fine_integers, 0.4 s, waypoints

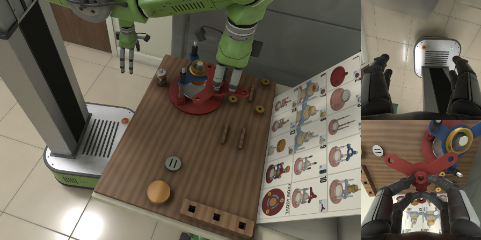R 571 -259 1045, 2 0 -100, 19 98 0, 20, tips 19 -17 146, 18 19 146, -18 5 141, -18 -5 142. L 208 161 696, 0 0 -100, 0 -100 0, 126, tips 18 74 147, 18 -74 147, -18 -74 147, -18 74 147. Base. Camera 483 -732 1526, -2 58 -81, 99 11 6
57068,-25864,104502,3007,31073,-26,1976,1852,-1716,14584,1842,1861,14555,-1842,528,14142,-1842,-493,14170,20793,16064,69614,31412,0,-23,12610,1842,7400,14657,1842,-7405,14655,-1842,-7405,14655,-1842,7408,14654,0,0,0

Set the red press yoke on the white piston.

52555,-17026,106181,3012,31252,3,517,1852,674,13492,1842,-1522,12765,-1842,-1423,12960,-1842,1502,12978,20793,16099,69584,31420,0,-23,12610,1842,7402,14656,1842,-7409,14653,-1842,-7409,14653,-1842,7410,14652,6,-12,-2
